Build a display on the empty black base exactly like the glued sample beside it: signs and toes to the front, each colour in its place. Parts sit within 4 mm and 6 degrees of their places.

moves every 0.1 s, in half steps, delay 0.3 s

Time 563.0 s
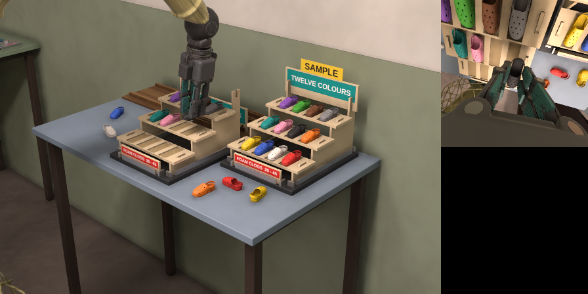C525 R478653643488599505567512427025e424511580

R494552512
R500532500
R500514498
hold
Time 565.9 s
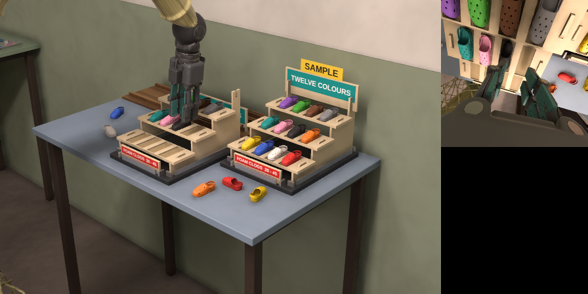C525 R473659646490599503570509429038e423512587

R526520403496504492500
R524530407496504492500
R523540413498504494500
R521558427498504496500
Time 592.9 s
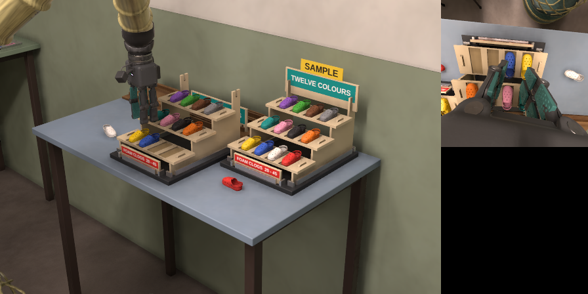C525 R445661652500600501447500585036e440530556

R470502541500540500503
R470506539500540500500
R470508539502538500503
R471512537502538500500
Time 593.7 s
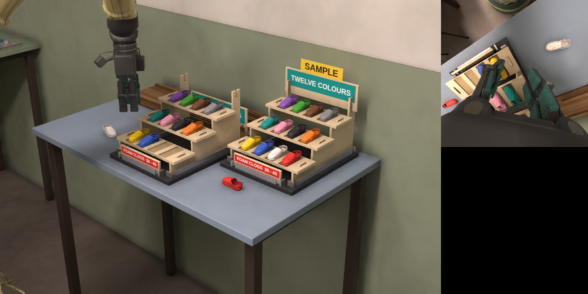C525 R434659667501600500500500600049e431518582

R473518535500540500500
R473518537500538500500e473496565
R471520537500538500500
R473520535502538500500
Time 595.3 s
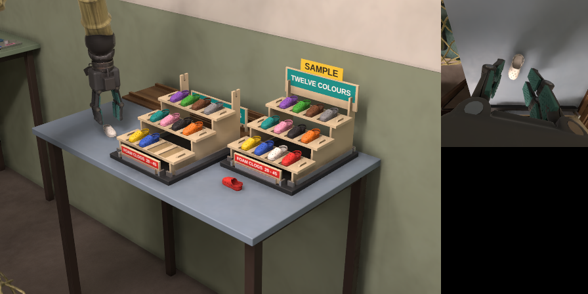C525 R412680695500600500587500550049e406518637

hold
hold
R500510502
R502522504
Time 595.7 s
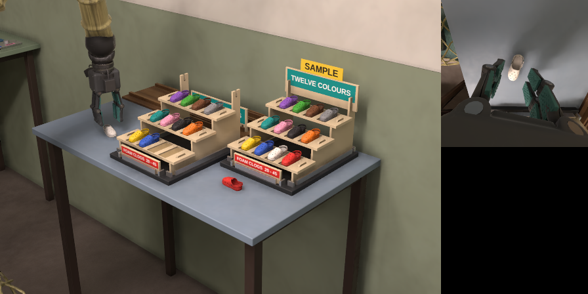C525 R412681696501600500587499550049e406518638

R502534504
R500540502
R498532500
R500518500
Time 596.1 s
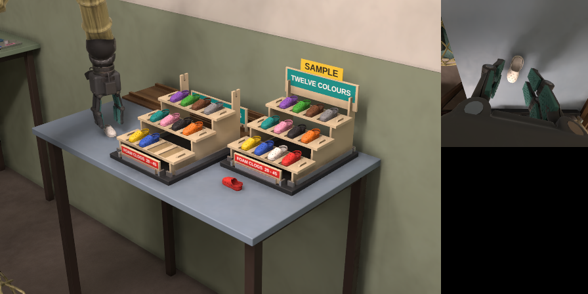C525 R412685696500600500587499550049e406520640

R500506500
hold
R500498500500500500475
R500500500
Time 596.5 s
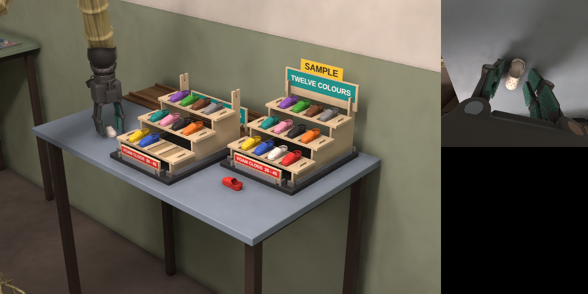C525 R412690696500600500587499550049e407524645

hold
hold
hold
hold
hold
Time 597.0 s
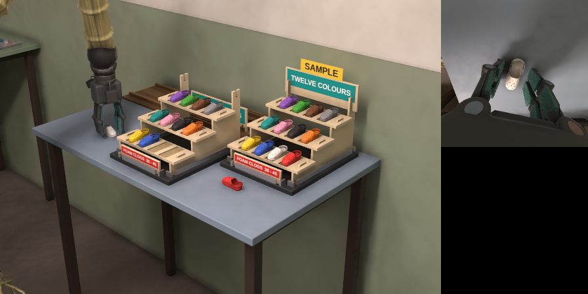C525 R412691696500600500587499550049e407524645

hold
R500500500500500500497
hold
R500498500
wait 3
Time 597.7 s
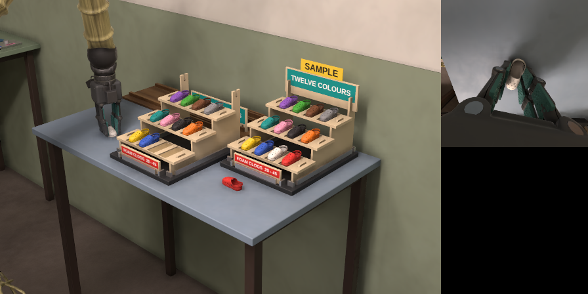C525 R412691696500600500587500550026e407524645

R500486500500502500500
R500468498500504500500
R504442490500514500500
R513426482500524500500
R523422471500532500500
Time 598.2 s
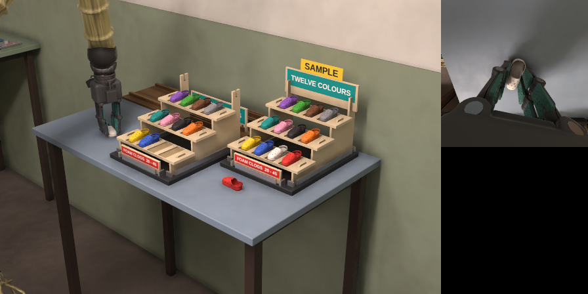C525 R413689696500600500587500550026e407524644

R532426459500538500500
R538436449500540500500
R542444444500540502500
R546454438498540502500
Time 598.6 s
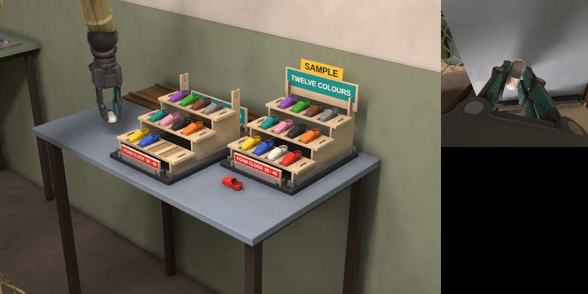C525 R415675692501600501594499535026e404514633

R551460434498540500500
R553466432498540500500
R551470430500540500500
R553474428500538500500
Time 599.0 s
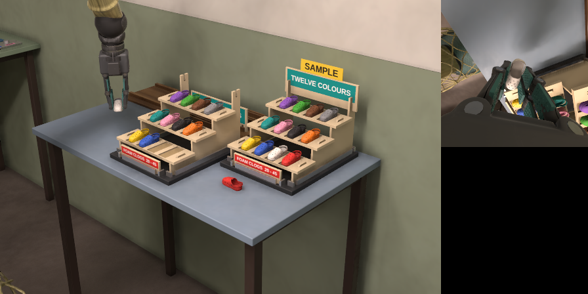C525 R424663680500600501600500506026e402505617

R555478430498538500500
R555486430498540498500
R555492430498540498500
R553506428498540500500e511500474
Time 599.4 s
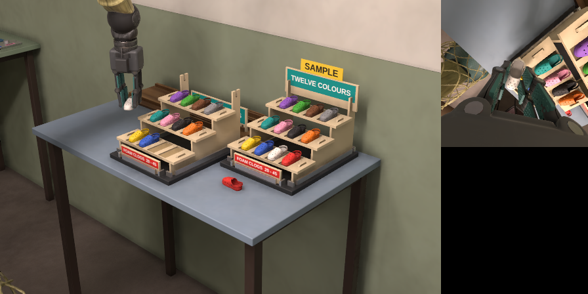C525 R434657667500600501598501480026e401500605

R553522430498538500500e521508485
R544546442498536498500e532520511
R534566457498534498500e541530532
R517572479500522498500e542536542
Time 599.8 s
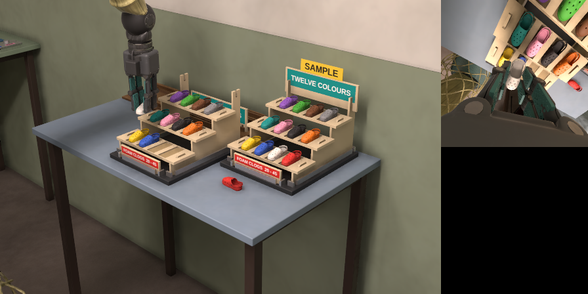C525 R447655650500600501586501449026e402499597

R506568490
R502542498498502500500
R500518500
R498504502
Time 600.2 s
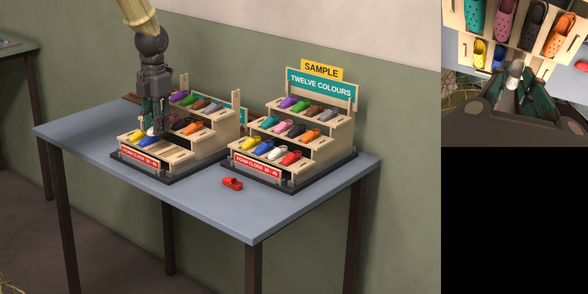C525 R455667640500600501572501430026e410505600

R498502500
hold
hold
hold
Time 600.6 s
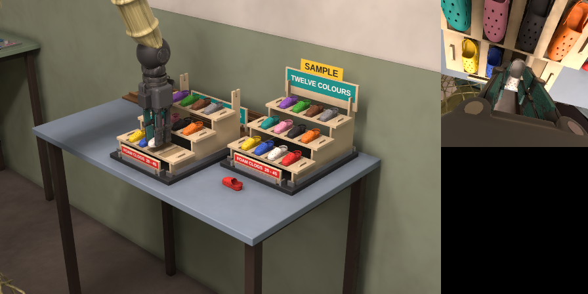C525 R455673640500600500571500430026e414508605

R500504502
R504510506500498500500
R504514506
R502514504
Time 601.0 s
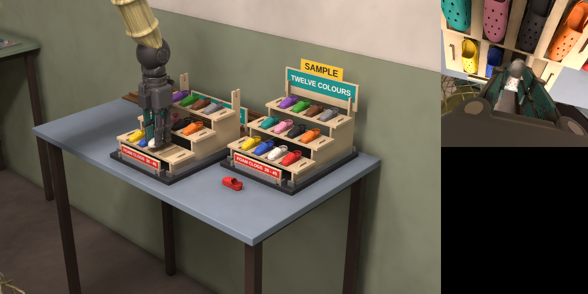C525 R455674640500600500571500430026e414508605

R500512502
R500510500502498498507
R500506500
R498502500500500500500
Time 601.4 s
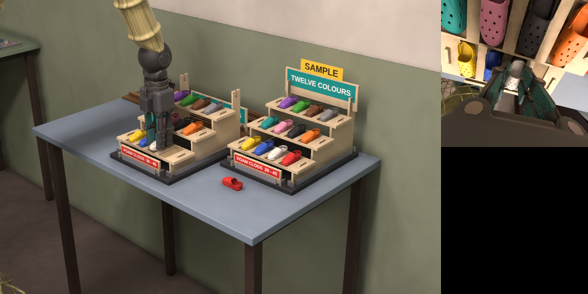C525 R456676641500600500572500430026e416510606

hold
hold
hold
hold
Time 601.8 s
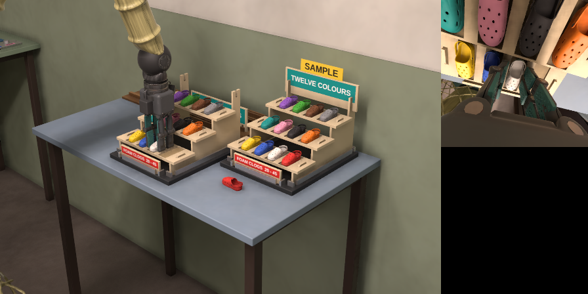C525 R456678641500600501572500431033e417511607

R500486500
R500468500500502500500
R502450498500510500500
R504438496500518500500
R510440494500528500500
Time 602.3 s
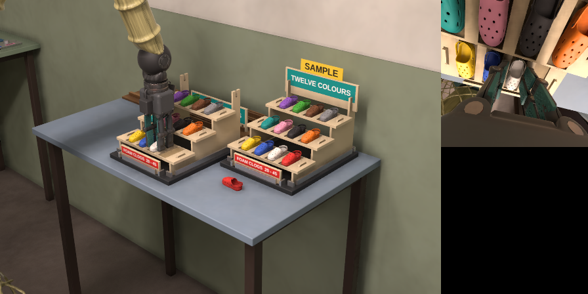C525 R456677641500600500572500431033e416510607

R516448491500536500504
R525458485500538500500
R533466479500538500506
R539476476500538500500
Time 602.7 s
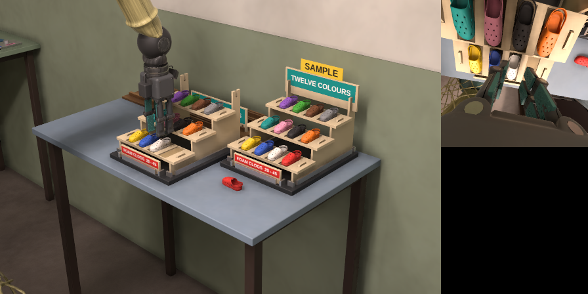C525 R457665640501600501562500422033e408504602

R543486474498538500504
R543496474498538500500
R545500474500540500503
R543506472500540500500
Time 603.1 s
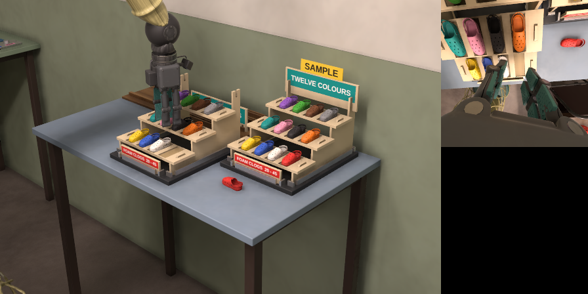C525 R464657635501600501538501407040e404501600

R543508472500538500500
R543512472500538500500
R543516474500538500503
R543516474500538498500
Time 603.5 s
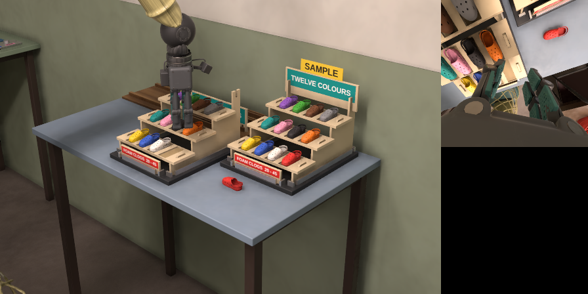C525 R473657629500600501509501400047e407503602

R543516474498538498500
R541518474500538500500
R539520474500538500500
R541522474500538498500
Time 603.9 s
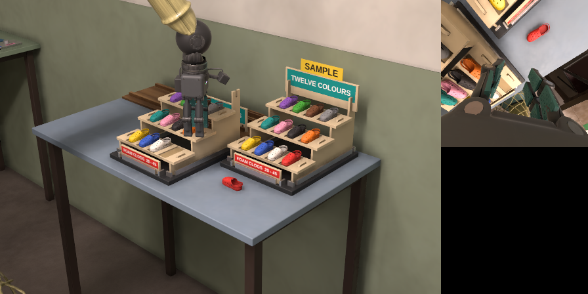C525 R483660623500600501480501402050e412507605

R539524476500538498500
R537526477500538500500
R535530475498538500500
R535534477500538500500
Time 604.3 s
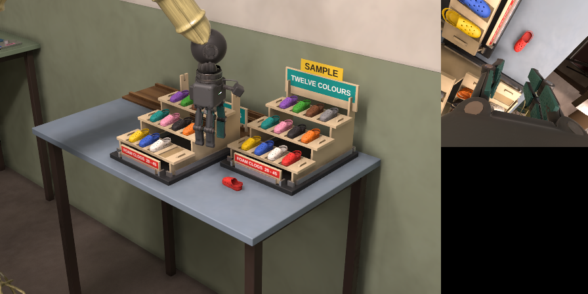C525 R492665617500600501453501412050e418512608

R531540481500536498500
R523548487500524498500
R512552490500512500500
R506536496500504500500
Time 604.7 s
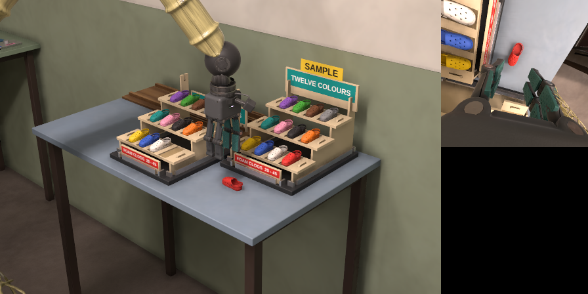C525 R500671612500600501430500429050e425519611

R502516500
R498502502
hold
R498500500
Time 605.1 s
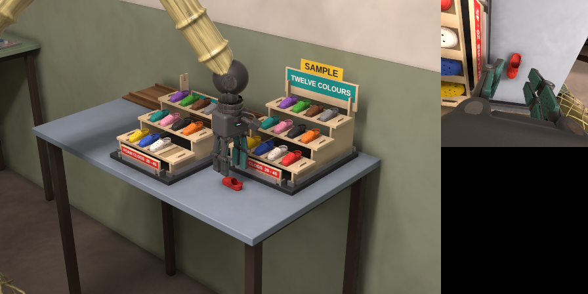C525 R503681610499600501422500438050e432527613

hold
hold
hold
R502508500
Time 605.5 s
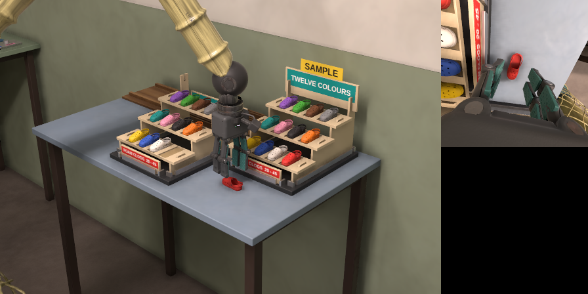C525 R503682610500600501422500438050e432527613

R504520500
R502534500
R500540500
R500530500
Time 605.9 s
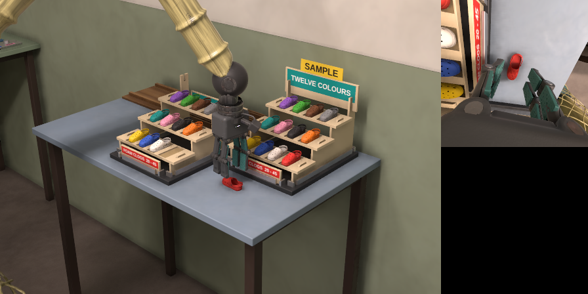C525 R503682610500600501422501438050e432527613

R500514500
R500504500
hold
hold
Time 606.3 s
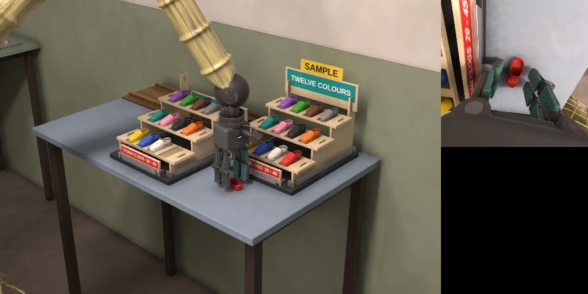C525 R504690610500600501422500438050e437532613

R498498500500500500473
hold
hold
R500500502
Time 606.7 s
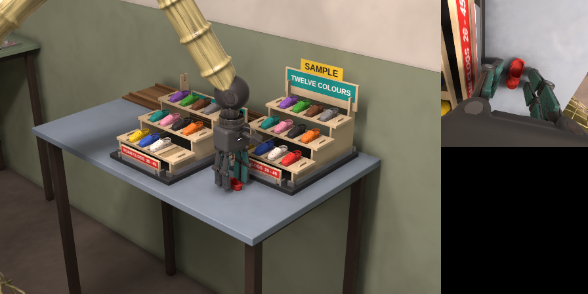C525 R504691610500600501422500438050e437533613

hold
hold
hold
R500498500
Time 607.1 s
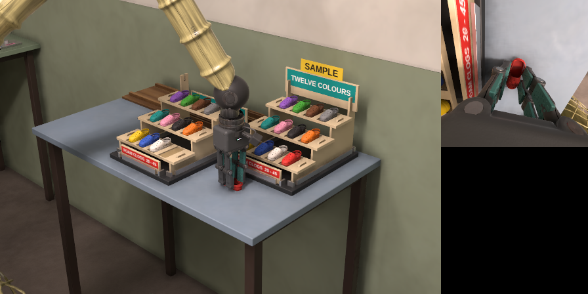C525 R504690610500600501422500438026e437533613

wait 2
R498500500
R498498500
R498486500500498500500
R498472500500494500500
R496460502500484498500
R494454504500472500500
R492452506500464500500
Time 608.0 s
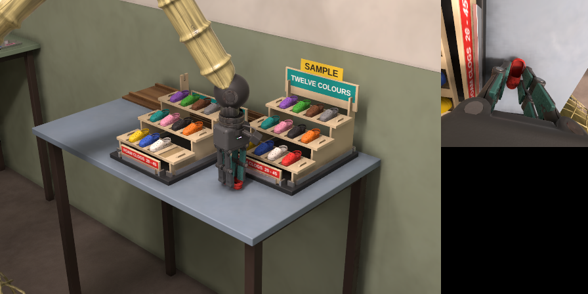C525 R504689610500600501423500437026e436532612

R490454506498462500500
R484456507498464500500
R480458511500464500500
R475462513500462500500
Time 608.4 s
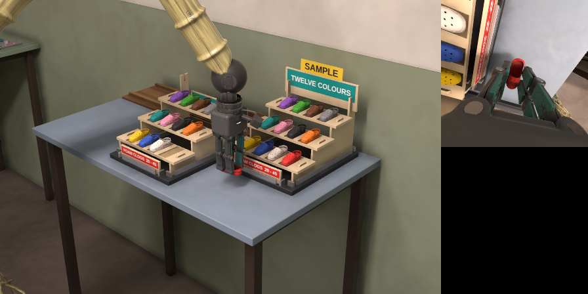C525 R503679611501600501438501422026e432525609

R473464515500462500500
R469468517500462500500
R465474519500464502500
R463476521500464502500
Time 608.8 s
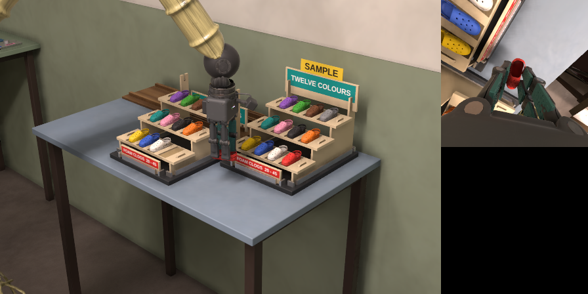C525 R498670613501600500462501407026e426518604

R463480521500464500500
R463484521500462500500
R459488520500462500500
R459490520500464500500
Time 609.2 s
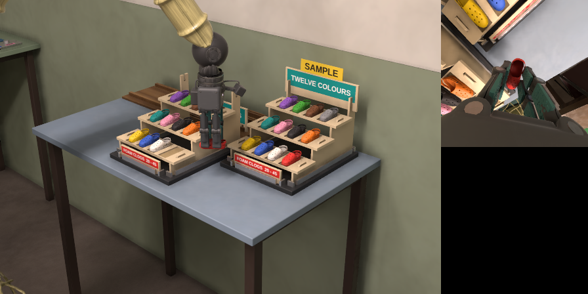C525 R492665616500600501485501401026e420512601

R459492522500464502500
R459492522500462502500
R459494522500462500500
R459496522500464500500
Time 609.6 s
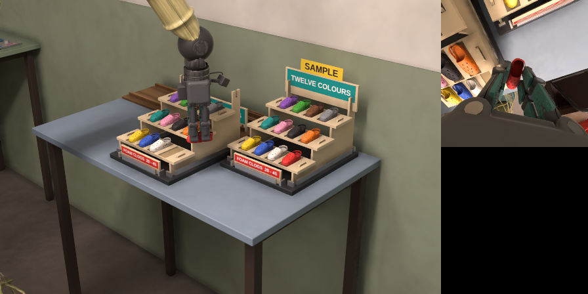C525 R482662621501600501517500401026e416508597

R457500522500464500500
R459504522500462502500
R461510522500462502500
R463520519500464500500
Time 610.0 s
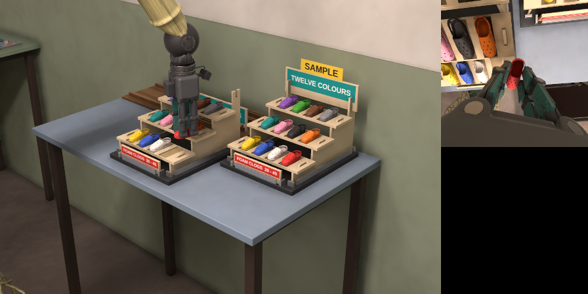C525 R474661626501600500544500410026e413505595

R465530517500468500500
R477542513500480500500
R490550508502492500500
R496538502
